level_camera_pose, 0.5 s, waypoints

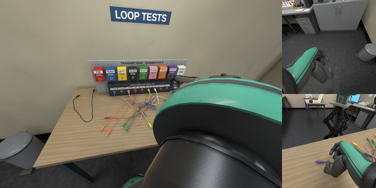R 309 487 446, 46 85 -26, -49 -1 -87, 12, tips 17 28 106, 18 66 107, 6 44 75, -10 40 66, -21 39 60. L -565 383 -174, -13 89 44, 79 -18 59, 9, tips 17 -30 107, 18 -65 107, 7 -43 74, -10 -40 66, -21 -39 59. Base. Head -52 37. Camera 558, 4 64 77, 100 -6 0
R577622362546585474451499413012t500500500i500500500m500500500r500500500l500500500 L359596207487589544579482559009t500500500i500500500m500500500r500500500l500500500 B500500500 E500500

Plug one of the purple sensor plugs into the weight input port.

R586632358550585485472499404012t500499500 L359596207487589544579482559010m500499499l501500499
